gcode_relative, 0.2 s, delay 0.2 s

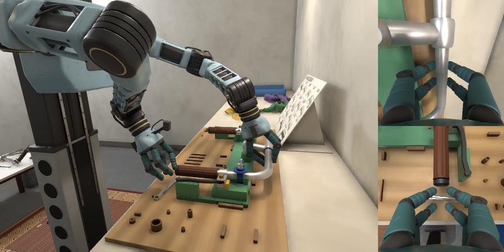R 301 -64 62, 50 -1 -86, 0 -100 1, 18, tips 18 -15 131, 19 18 131, -19 16 131, -19 -16 131. L 580 64 67, 37 -1 -93, 93 -1 37, 15, tips 18 16 130, 19 -15 130, -19 -14 130, -19 16 130. Base. Camera 565 -635 364, -30 92 -26, 95 30 -6

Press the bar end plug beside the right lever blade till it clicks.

T1 G91 G1 X0.0 Y0.0 Z0.0 A0.0 B0.0 C0.0 S4.1
T1 M100 (thumb) 0.5 3.1 0.0
T1 M100 (index) 0.0 -2.3 0.0
T1 M100 (middle) 0.0 -2.8 0.0
T1 M100 (ring) 0.0 2.9 0.0
T2 G91 G1 X0.0 Y0.0 Z0.0 A0.0 B0.0 C0.0 S0.0
